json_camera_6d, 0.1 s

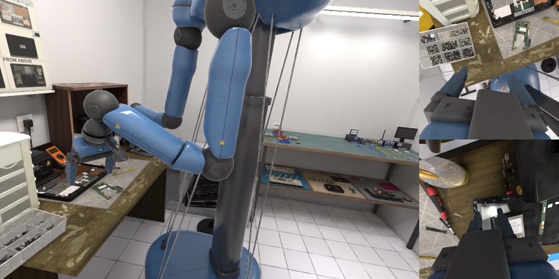R -459 32 1281, -17 92 35, 23 -30 92, 36. L -343 98 608, -38 80 47, 60 -17 78, 94. Base. Camera 491, 10 -95 -29
{"right": {"position": [-0.459, 0.032, 1.281], "rotation": [-0.958, -0.240, 0.158, 0.228, -0.304, 0.925], "gripper": 0.036}, "left": {"position": [-0.343, 0.098, 0.608], "rotation": [-0.704, -0.578, 0.412, 0.600, -0.173, 0.781], "gripper": 0.094}, "base": [0.000, 0.000, 0.000]}

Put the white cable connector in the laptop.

{"right": {"position": [-0.468, 0.044, 1.285], "rotation": [-0.984, -0.159, 0.086, 0.131, -0.298, 0.946], "gripper": 0.028}, "left": {"position": [-0.343, 0.098, 0.608], "rotation": [-0.705, -0.577, 0.413, 0.600, -0.173, 0.781], "gripper": 0.094}, "base": [0.000, 0.000, 0.000]}
